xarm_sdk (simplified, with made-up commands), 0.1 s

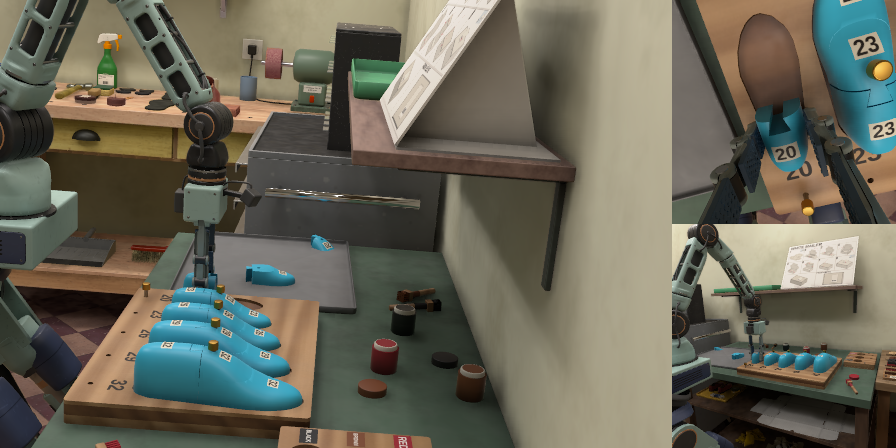R 396 -112 64, 1 0 -100, -1 -100 0, 42. Base. Camera 593 -1533 573, 2 97 -26, 100 0 8
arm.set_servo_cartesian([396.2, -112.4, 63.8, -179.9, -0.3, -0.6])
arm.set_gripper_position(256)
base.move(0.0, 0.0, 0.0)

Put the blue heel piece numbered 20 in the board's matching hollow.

arm.set_servo_cartesian([394.0, -112.4, 60.8, -180.0, -0.3, -0.6])
arm.set_gripper_position(196)
base.move(-0.2, 0.0, 0.0)
